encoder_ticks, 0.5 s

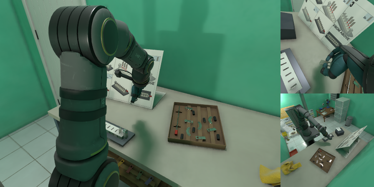R joints -13 11 4 111 23 36 -14, 445 187 119, -30 16 -94, 91 36 -22, 5, tips 15 26 90, 15 49 92, 5 38 53. Torso joints 505. Base. Camera -45 -219 507, 70 53 -48, 58 -81 -5
1897,2176,2094,3315,2307,2452,1886,5,15,26,90,15,49,92,5,38,53,505,0,0,2048

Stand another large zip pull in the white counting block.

1677,2137,2074,3303,1810,2650,2402,0,15,33,87,16,44,89,5,38,53,505,0,0,2048
